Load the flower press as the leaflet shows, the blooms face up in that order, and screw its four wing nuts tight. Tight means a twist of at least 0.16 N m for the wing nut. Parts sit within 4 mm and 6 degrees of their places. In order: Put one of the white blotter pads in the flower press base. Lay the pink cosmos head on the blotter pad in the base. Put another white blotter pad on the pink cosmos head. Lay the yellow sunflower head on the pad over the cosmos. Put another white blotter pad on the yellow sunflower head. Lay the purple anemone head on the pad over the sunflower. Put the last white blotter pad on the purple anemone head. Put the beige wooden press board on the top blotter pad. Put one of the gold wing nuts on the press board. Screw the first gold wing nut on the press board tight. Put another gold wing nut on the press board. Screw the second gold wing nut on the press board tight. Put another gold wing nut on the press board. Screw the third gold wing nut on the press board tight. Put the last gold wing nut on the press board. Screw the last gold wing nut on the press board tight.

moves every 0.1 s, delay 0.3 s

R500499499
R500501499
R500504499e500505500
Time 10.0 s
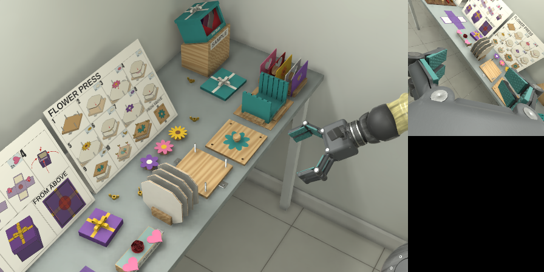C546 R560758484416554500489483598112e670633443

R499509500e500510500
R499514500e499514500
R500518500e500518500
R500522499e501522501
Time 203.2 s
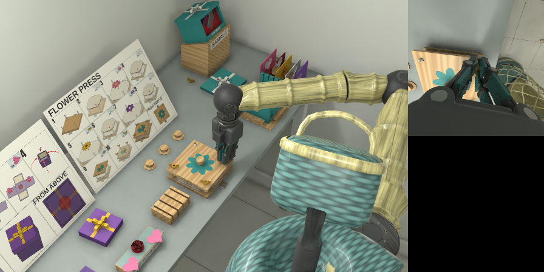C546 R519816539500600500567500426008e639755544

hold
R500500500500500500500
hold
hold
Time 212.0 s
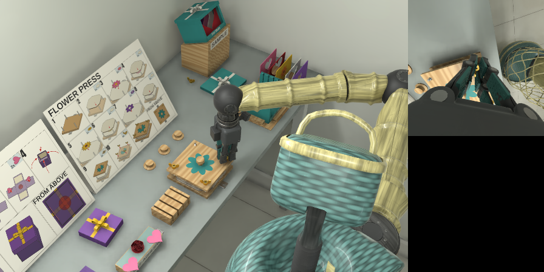C546 R519817539500600500539500408008e639755544

R500500500500478500500
R500499500500459500500e500503500
R500499499500451500500
R500500499500449500500
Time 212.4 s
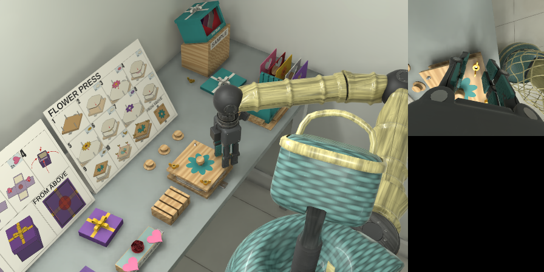C546 R519817539500600500546500411040e639755544

R499500500500448500500e500501500
R499500500500449500500
R500500500500449500500e500503500
R500499499500449500500
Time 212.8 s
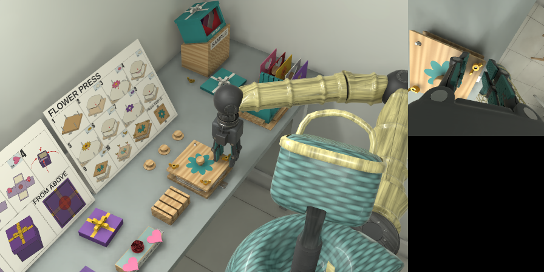C546 R519817539500600500594500465040e639755544

R500499499500449500500
R499499500500449500500e500502500
R500500500500449500500
R500500499500449500500
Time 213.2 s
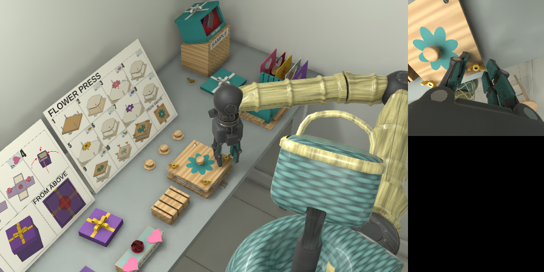C546 R519817539500600500592500540040e639756544

R500499499500449500500e499501501
R499500499500449500500
R499501500500449500500
R500501500500449500500e499504500
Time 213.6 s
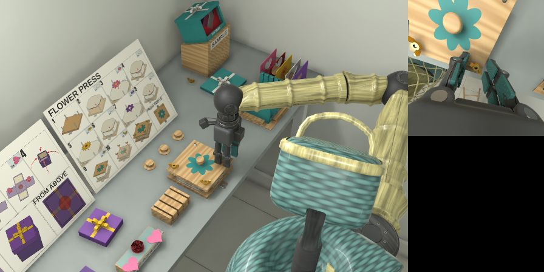C546 R519817539500600500539500592040e639756544

R500499500500449500500
R500499499500449500500
R499499499500449500500e501499500
R499500499500448500500
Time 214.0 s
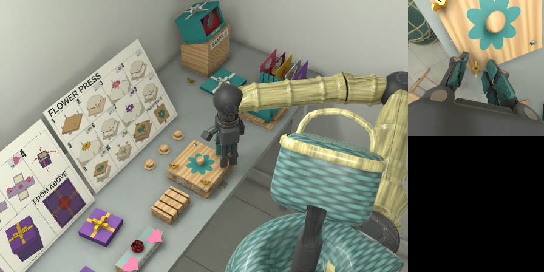C546 R519817539500600500464500593040e639757545

R500500500500449500500e500503500
R500499500500449500500
R500500500500449500500
R499500500500449500500e500501500
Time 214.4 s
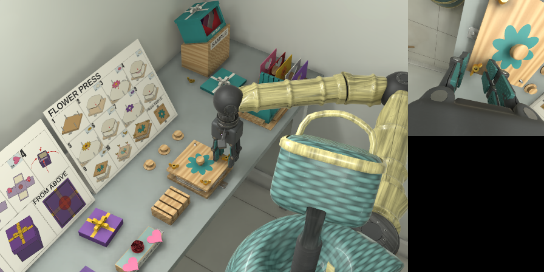C546 R519817539500600500409500541040e639757545

R500500499500449500500
R500499499500449499500e499504501
R500498500500449500500
R499500500500449500500
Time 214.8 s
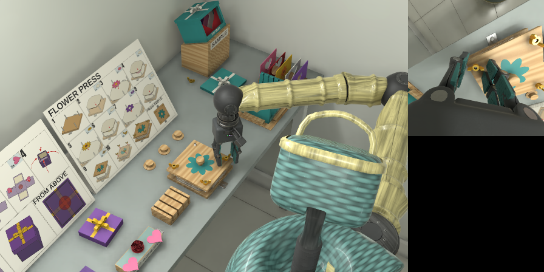C546 R519817539500600500409500458040e639757545

R500501500500449500500
R500500499500454500500e500501500
R500499499500472500500
hold
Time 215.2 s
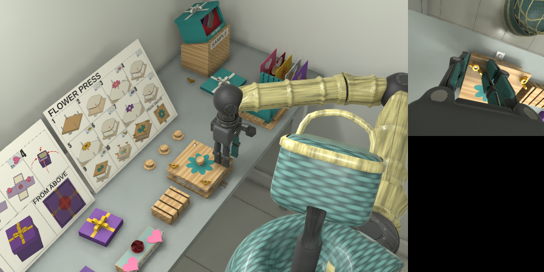C546 R519817539500600500464500407040e639757545

R499500500
hold
hold
R500499500500500500460
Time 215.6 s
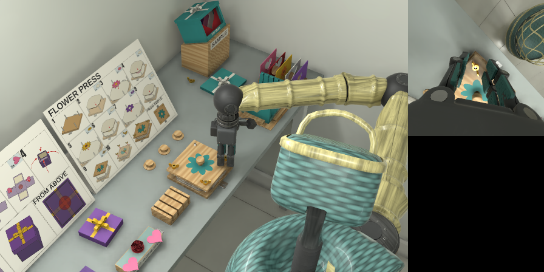C546 R519817539500600500488500401040e639758545

hold
hold
hold
hold
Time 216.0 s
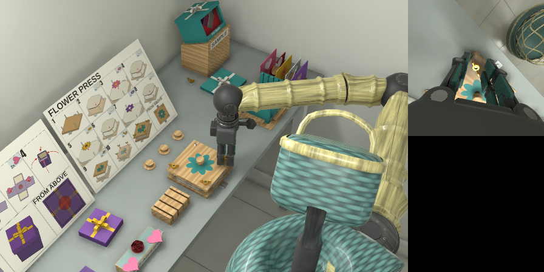C546 R519817539500600500488500401024e639758545

R500500499500513500500
R500500499500534500500
R500500499500547500500e499502500
R499500499500550500500
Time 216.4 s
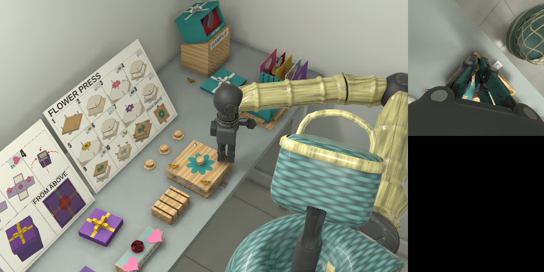C546 R519817539500600500486500401008e639758545

R499500499500550500500
R499500499500551500500e500500500
R500500499500551500500
R500500499500551500500
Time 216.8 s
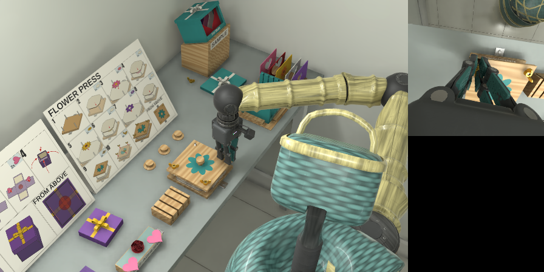C546 R519817539500600500427500432008e639758545

R500500499500551500500e498501500
R499500499500551500500
R499500499500551500500
R499500499500550499500e498500501
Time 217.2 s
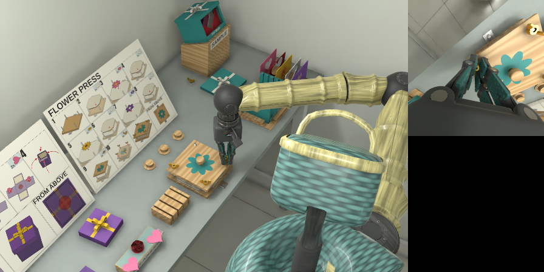C546 R519817539500600500400500502008e639757545

R500500499500550500500
R500500499501551500500
R500500499500551499500e500499500
R499500499500551500500
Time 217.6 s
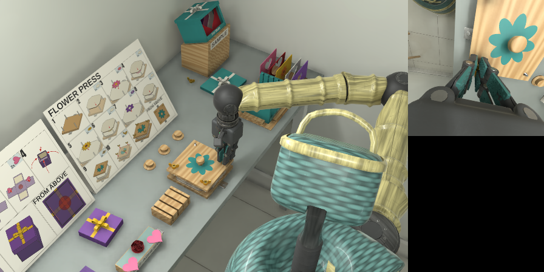C546 R519817539500600500428500570008e639757545

R499500499500551500500e499502501
R500500499500551500500
R500500499500550500500
R500500499500549499500e500500500
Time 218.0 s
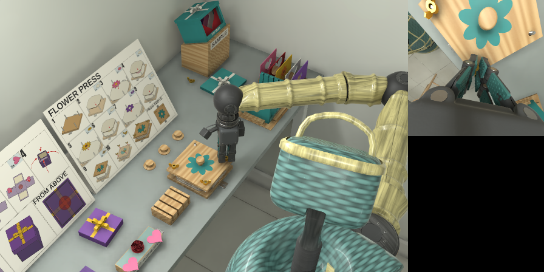C546 R519817539500600500497500600008e639756544

R500500499500534499500
R500500499500514500500
hold
hold
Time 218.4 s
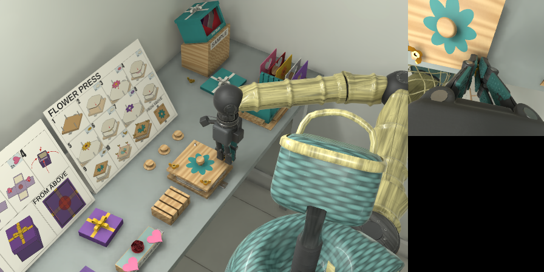C546 R519817539500600500564500577008e639756545

R499500499500499500532
hold
R500500499500499500500
R500500500500495499500
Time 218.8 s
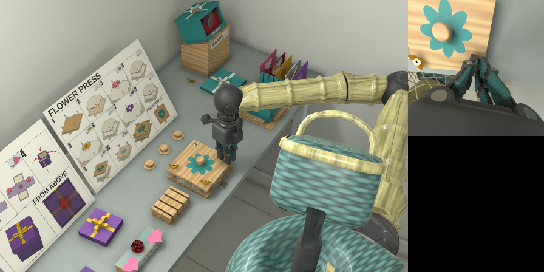C546 R519817539500600500568500573008e639756544

R500500500500478499500
R499499500500460500500e501501500
R500499500500452500500
R500500500500450500500e502502500
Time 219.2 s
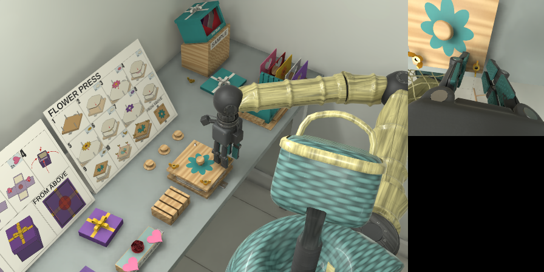C546 R519817539500600500562500578040e639756545

R499500499500450500500
R500500499500450500500e500502500
R500499500500449500500
R500500500499449500500
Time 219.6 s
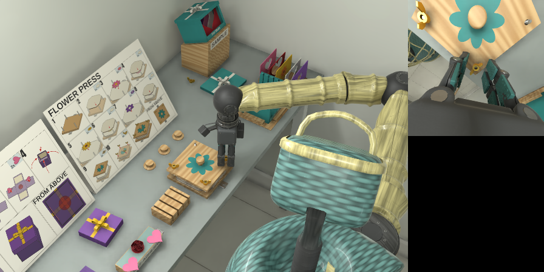C546 R519817539500600500496500600040e639756545

R499500499499450500500e500501500
R499500499500450500500
R500499500500450500500e501502500
R500499500500450500500
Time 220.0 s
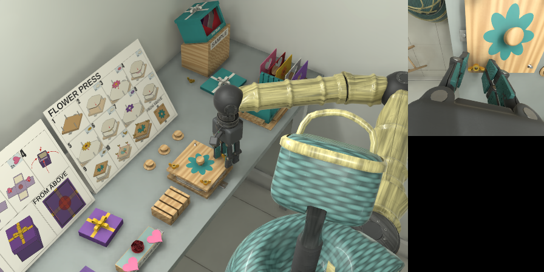C546 R519817539500600500428500569040e639756545

R500500500500450500500e501501500
R499500500500456500500
R499500499500475500500
hold
